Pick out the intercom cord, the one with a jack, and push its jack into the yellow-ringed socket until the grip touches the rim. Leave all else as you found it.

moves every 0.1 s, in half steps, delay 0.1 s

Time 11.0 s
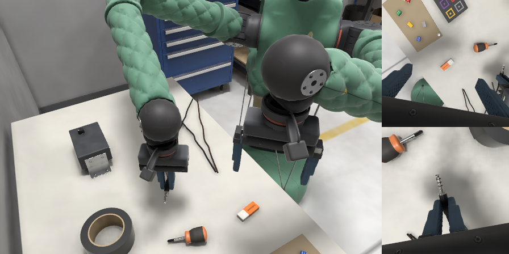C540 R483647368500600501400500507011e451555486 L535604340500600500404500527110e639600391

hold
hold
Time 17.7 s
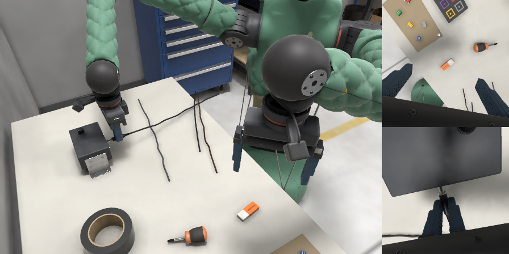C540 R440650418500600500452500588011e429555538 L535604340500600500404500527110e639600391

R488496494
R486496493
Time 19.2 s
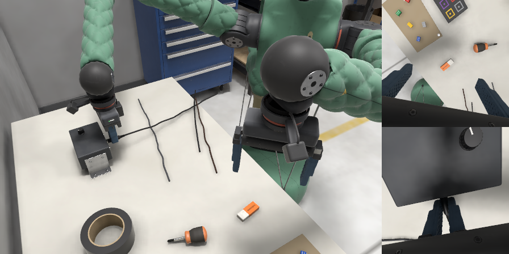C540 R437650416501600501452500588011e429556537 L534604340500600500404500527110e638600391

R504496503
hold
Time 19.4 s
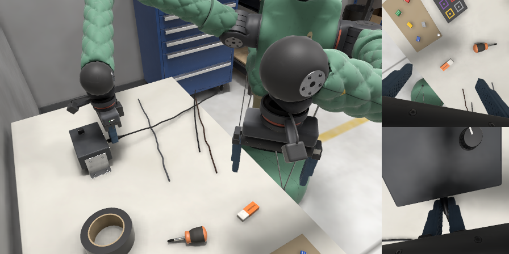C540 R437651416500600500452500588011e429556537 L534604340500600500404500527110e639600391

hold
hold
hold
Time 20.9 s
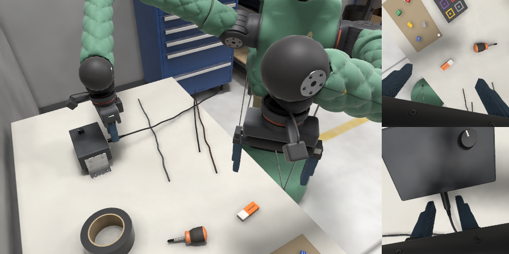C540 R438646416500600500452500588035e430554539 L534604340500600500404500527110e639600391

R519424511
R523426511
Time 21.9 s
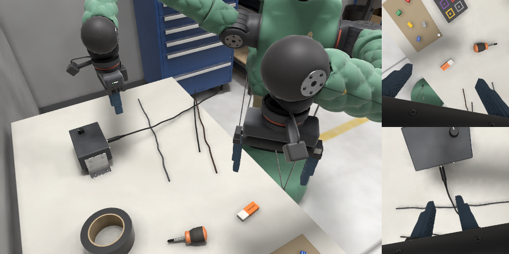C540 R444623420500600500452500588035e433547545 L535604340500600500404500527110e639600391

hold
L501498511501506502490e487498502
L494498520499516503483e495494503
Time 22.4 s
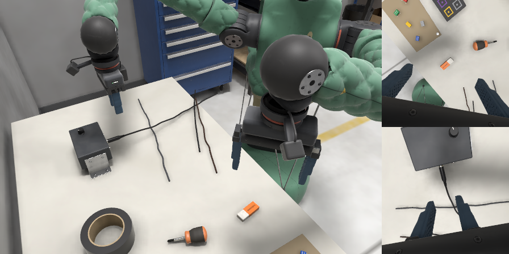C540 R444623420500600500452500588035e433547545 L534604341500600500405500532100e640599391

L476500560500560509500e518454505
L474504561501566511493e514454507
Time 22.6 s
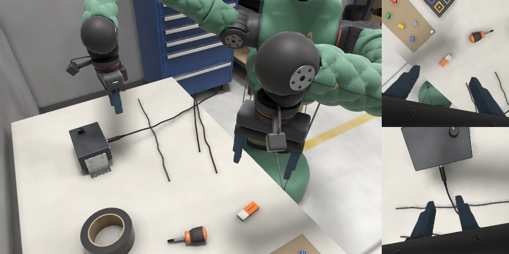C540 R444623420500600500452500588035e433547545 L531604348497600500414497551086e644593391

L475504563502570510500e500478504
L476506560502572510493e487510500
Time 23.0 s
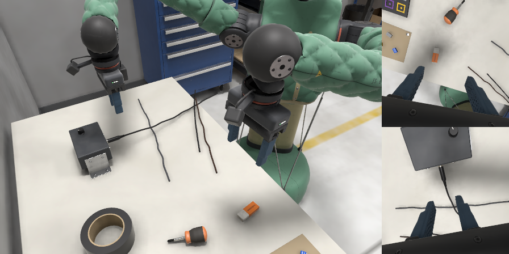C540 R444623420500600500452500588035e433547545 L525606360491600504450492586072e646591391

L478506557501570511500e477530498
L480506556502572510493e478530500
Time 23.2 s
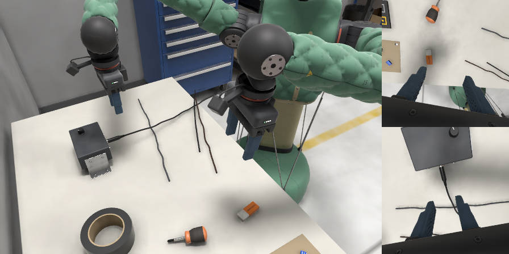C540 R444623419500600500452500588035e433547545 L522607366489599506473491596065e645593391

L480508556502572510500e479514501
L479506554502570510493e478498504
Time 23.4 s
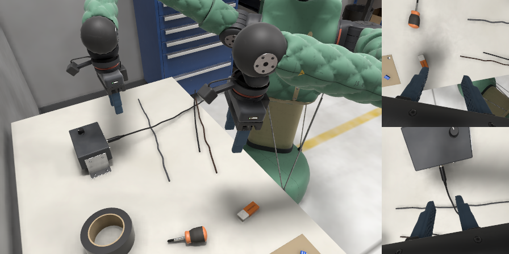C540 R444623420500600500452500588035e433547545 L521608370488599509493490599058e644595391

L480506556501570511500e475504503
L480508556500572509493e466520503
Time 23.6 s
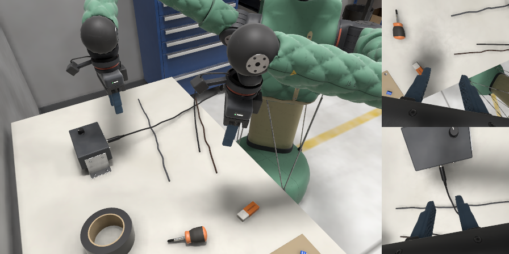C540 R444623420500600500452500588035e433547545 L518609375488598513518490598051e644594391

L480510556500570509500e459528502
L480512556502572510493e457526503
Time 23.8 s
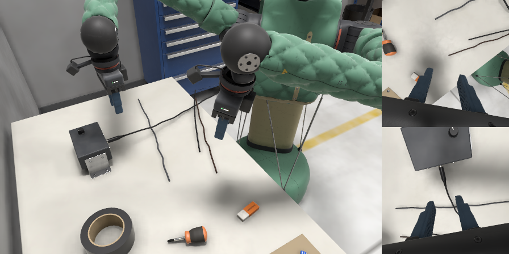C540 R444623420500600500452500588035e433547545 L515610382489598516548491587044e640596391

L480512556502570510500e468500507
L479512559501570511493e466498507
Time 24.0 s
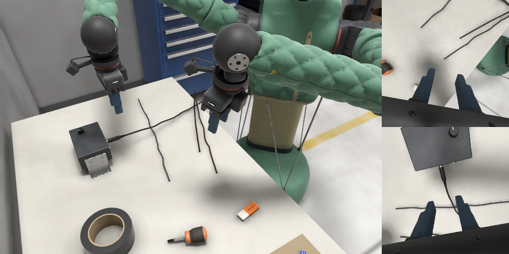C540 R444623420500600500452500588035e433547545 L513612387490598519564492576037e639597391

L480512560501568511500e459514506
L479512563502568508500e455522508
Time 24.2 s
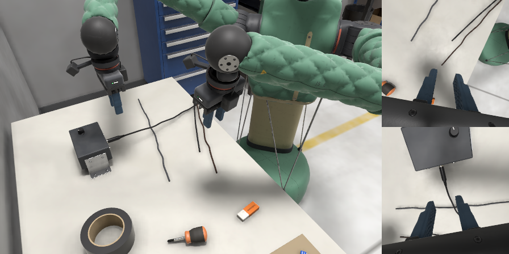C540 R444623420500600500452500588035e433547545 L511613392491597522581494558030e637596392

L481514553502558508500e462498509
L484512545501546506500e471490509
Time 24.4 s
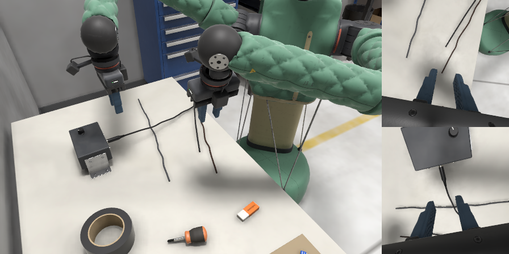C540 R444623420500600500452500588035e433547545 L509615399494597524593497536030e633597392

L491506533500532504500e475496508
L496502524499520503500
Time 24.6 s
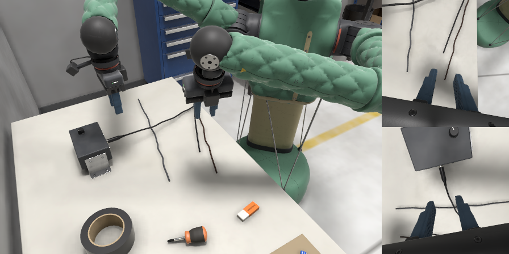C540 R444623420500600500452500588035e433547545 L506617404497597525599499516030e631595393

L499498512
L500498504501502502500
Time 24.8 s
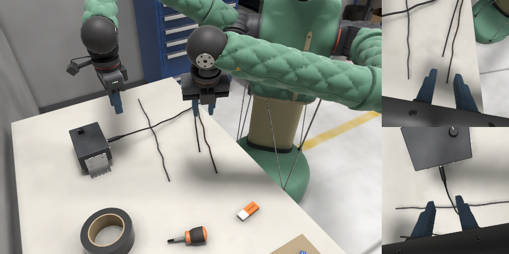C540 R444623420500600500452500588035e433547545 L506617406497597525599500512030e630595393

L503498501
hold
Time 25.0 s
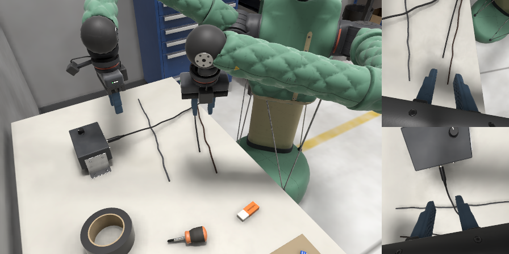C540 R444623420500600500452500588035e433547545 L505617406497597525599500510030e630596393

hold
hold
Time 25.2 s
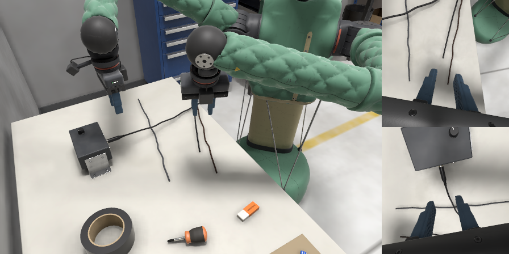C540 R444623420500600500452500588035e433547545 L505617406497597526599500511030e630596393

L504494503
L506494504
L505494502
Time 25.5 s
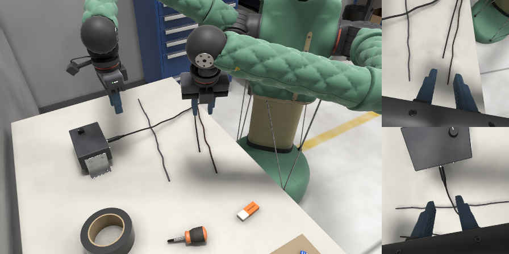C540 R444623420500600500452500588035e433547545 L506617406497597526599500511030e630596393

hold
hold
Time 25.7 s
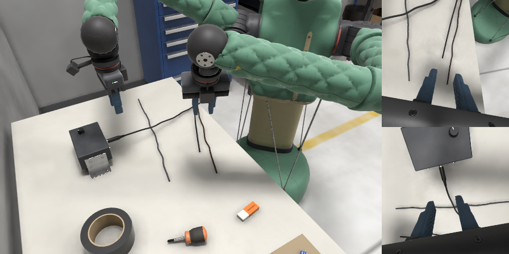C540 R444623420500600500452500588035e433547545 L506617406497597526599500511030e630596393

hold
L502502510498500501496
L500512518497500499500
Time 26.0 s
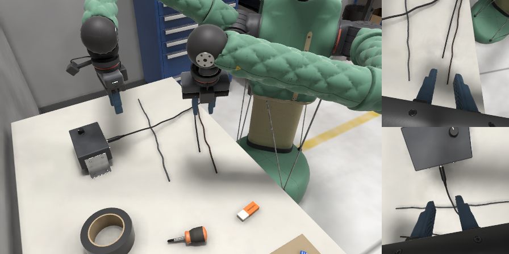C540 R444623420500600500452500588035e433547545 L506617407497597525599501511028e630596393

L498526532495500498500
L496538546491500500500
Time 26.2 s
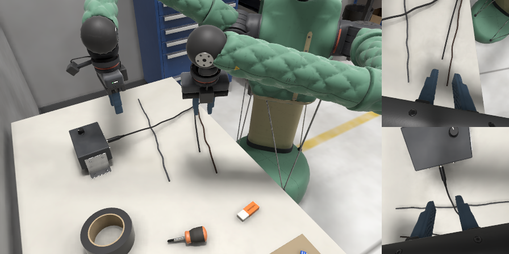C540 R444623420500600500452500588035e433547545 L506619408497597525599500511026e630596393

L496550557487502500500e487512502
L496558562484502499497
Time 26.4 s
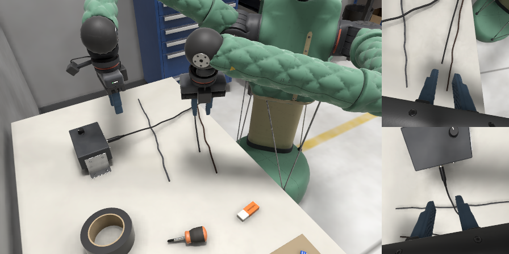C540 R444623420500600500452500588035e433547545 L505624414497598521599500511026e630597393

L493560565483500497500
L494560567483500497500
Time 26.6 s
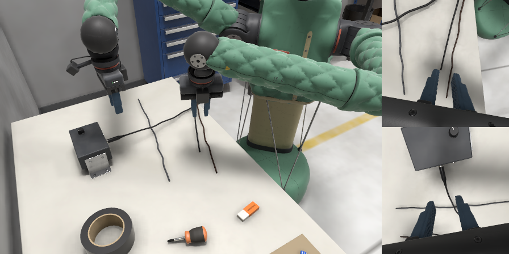C540 R444623420500600500452500588035e433546545 L504630420498599515599500510023e629597393

L492560568484502499500
L493560565484502499500e469512508
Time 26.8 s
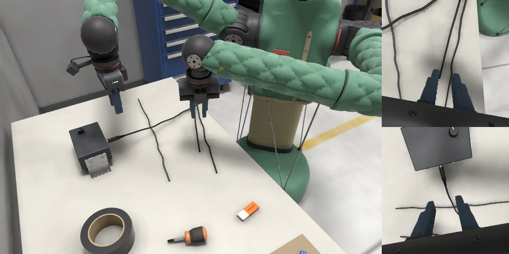C540 R444623420500600500452500588035e433547545 L503636427499600509600500510023e626598394

L494562558487500500500e469514508
L497560550488500499500e469518508
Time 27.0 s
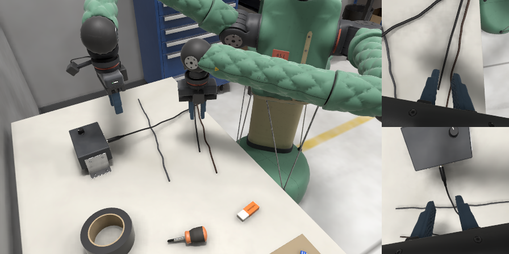C540 R444623420500600500452500588035e433547545 L502643433500600503600500509023e624599395

L497560537e476528505
L500554522
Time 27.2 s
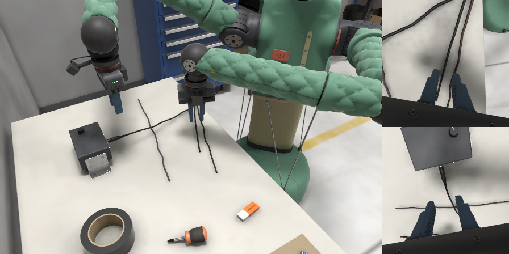C540 R444623420500600500452500588035e433547545 L502650438500600500600500509023e621600395

L502544510
L503534505
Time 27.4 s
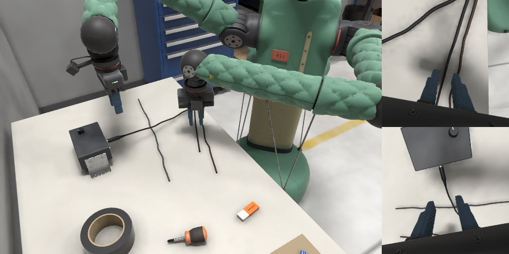C540 R444623420500600500452500588035e434547545 L501656439500600500600500509023e620603396

L502522504
L502512504
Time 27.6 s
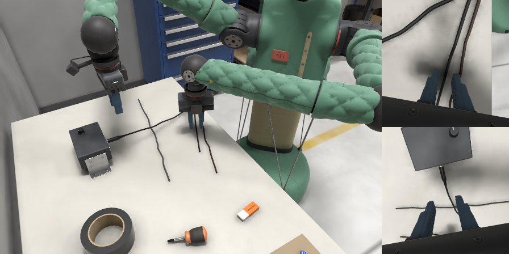C540 R444623420500600500452500588035e434547545 L501659440500600500600500509023e620605395

hold
L503500501
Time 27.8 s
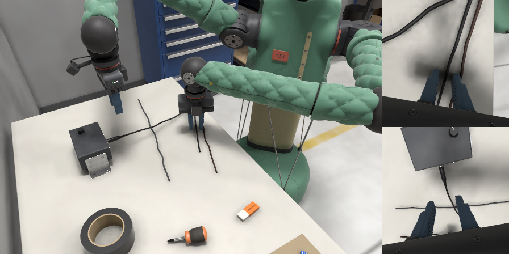C540 R444623420500600500452500588035e434547545 L501660440500600500600500509023e619606395

L503498501500500500477
hold
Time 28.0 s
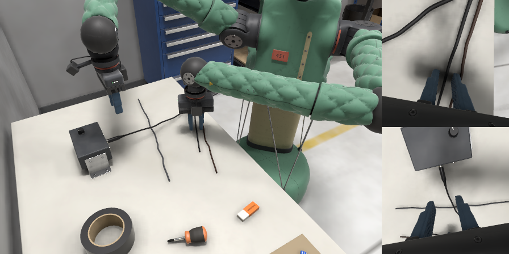C540 R444623420500600500452500588035e434547545 L501660440500600500600500509023e619606395

hold
hold
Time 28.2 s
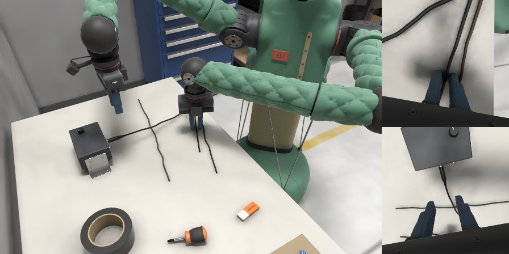C540 R444623420500600500452500588035e434547545 L501661440500600500600500509003e619606395

hold
L503496501
L503494501
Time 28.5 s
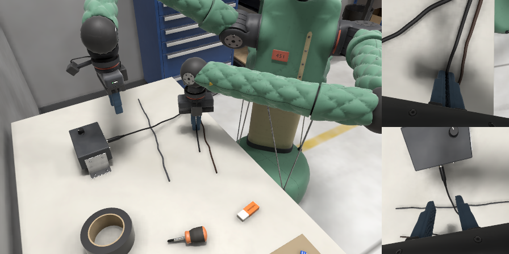C540 R444623420500600500452500588035e434547545 L501660440500600500600500509003e619606395

L503488501
L502476499
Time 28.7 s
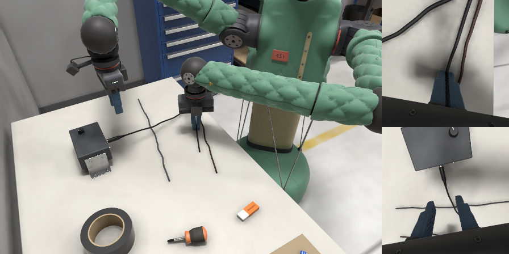C540 R444623420500600500452500588035e434547545 L501660440500600500600500509003e619606395

L503456496503496501500
L502438495505492502500
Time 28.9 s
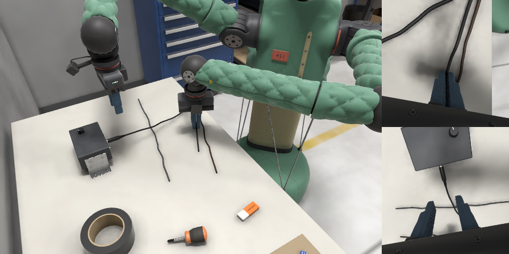C540 R444623420500600500452500588035e434547545 L501658440500600500600500509003e619605395

L504426489512486506500e508486498
L505422482517478507500e522488494
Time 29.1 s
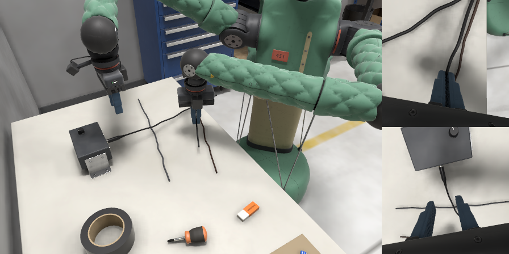C540 R444623420500600500452500588035e434547545 L501651439499600502599500513003e620603395

L505424473521474508500e525498492
L504432467521474508500e521510492
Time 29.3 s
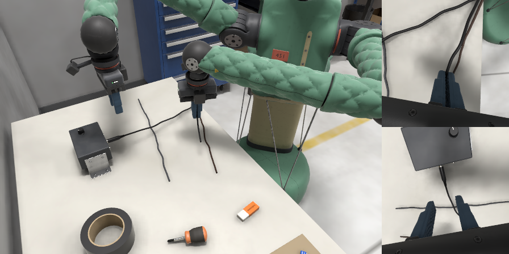C540 R444623420500600500452500588035e434547545 L502641436495599511597502524003e625601394

L504438458520474506500
L506444453520474506500
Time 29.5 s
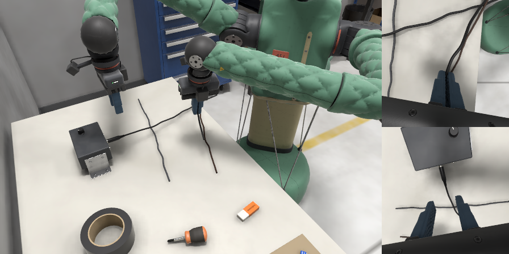C540 R444623420500600500452500588035e434547545 L502636433493598516595502531003e626601394

L509452449521474508500
L509456445520474508500
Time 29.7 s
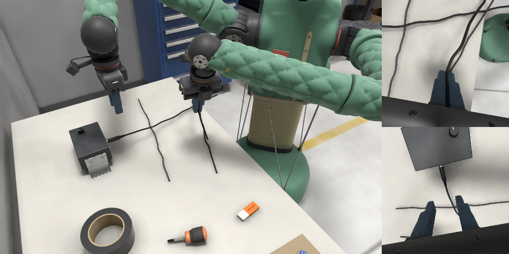C540 R444623420500600500452500588035e433547545 L502630426488596524591501542003e632603392

L508464447516478506500
L506470453512482506500e514508496
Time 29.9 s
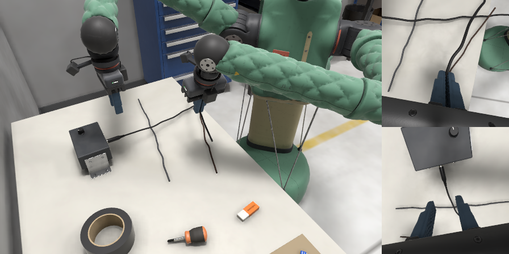C540 R444623420500600500452500588035e433547545 L503627422484595528588501548003e633604391

L504480467508488503500
L505486482
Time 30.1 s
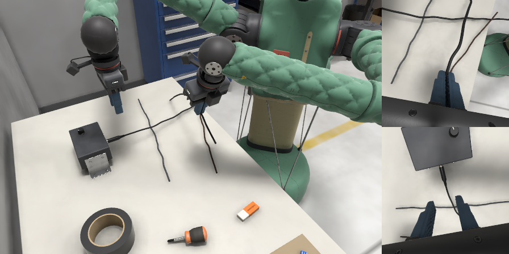C540 R444623420500600500452500588035e433547545 L503624416481593531585500553003e637604391

L505492491501498502500
hold
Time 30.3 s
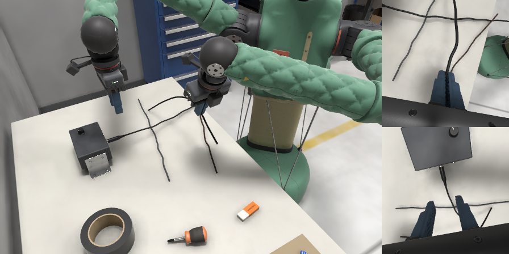C540 R444623420500600500452500588035e433547545 L504624415480593531584500554003e637604391

L503498501
hold
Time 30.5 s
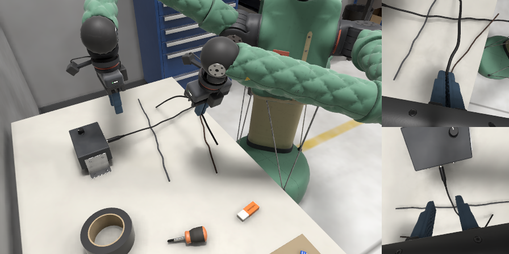C540 R444623420500600500452500588035e433547545 L504624415480593531584500554003e637604391

hold
hold
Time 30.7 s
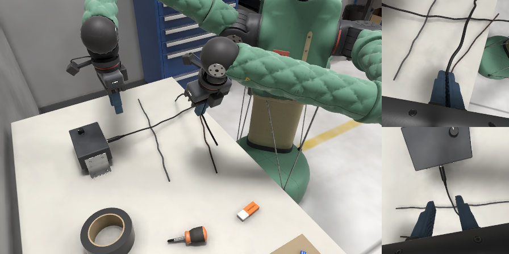C540 R444623420500600500452500588035e433547545 L504624415480593531584500554003e637604391

hold
hold
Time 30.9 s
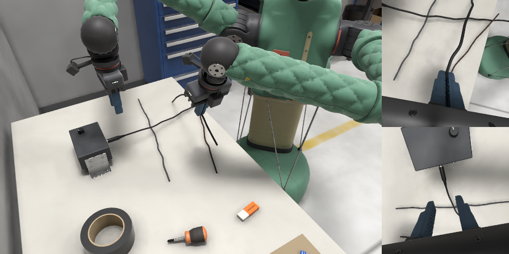C540 R444623420500600500452500588035e433547545 L504624415480593531584500554003e637604391

hold
hold
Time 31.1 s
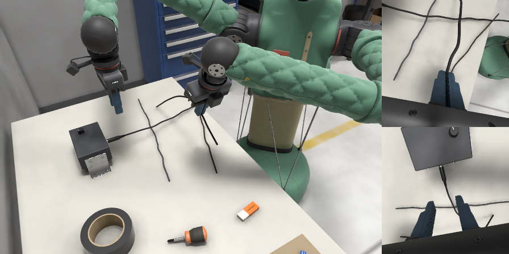C540 R444623420500600500452500588035e433547545 L504624415480593531584500554003e637604391

hold
hold
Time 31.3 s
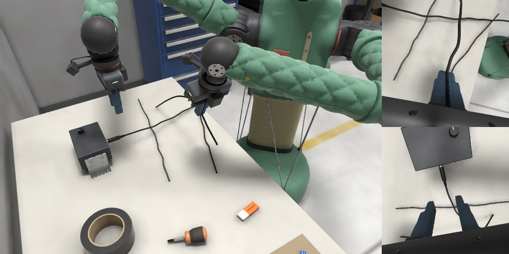C540 R444623420500600500452500588035e433547545 L504624415480593531584500554003e637604391

hold
hold
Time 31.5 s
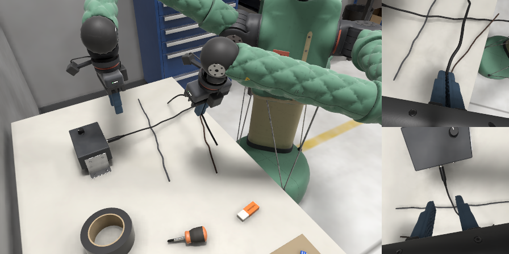C540 R444623420500600500452500588035e433547545 L504624415480593531584500554003e637604391

hold
hold
